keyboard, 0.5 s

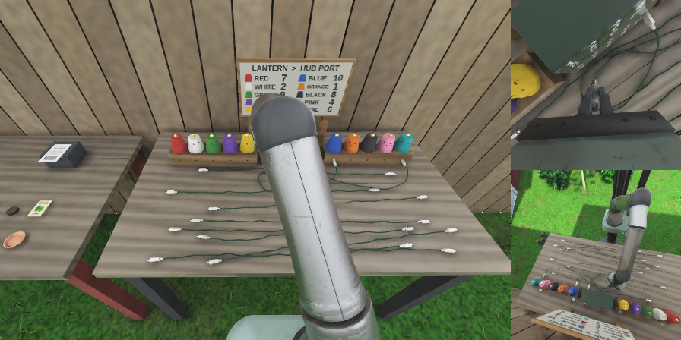R 65 613 642, 14 97 22, 84 1 -54, 12. Base. Head 0 46. Camera 704, 0 72 70, 100 0 0

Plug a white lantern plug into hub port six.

> d3 f11 w14 k1 q21 x12
